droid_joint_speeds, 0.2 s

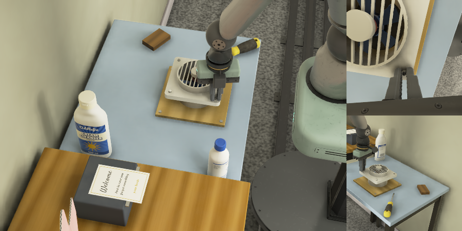R joints -46 19 -30 137 20 28 74, 363 108 825, 0 0 -100, -96 -27 0, 8. Torso joints 450. Camera 279 1111 1932, 13 -63 -77, -98 -20 0

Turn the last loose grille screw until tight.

[-0.56, 0.14, -0.64, 0.00, 0.52, 0.10, 1.57, 1.00, 0.001]
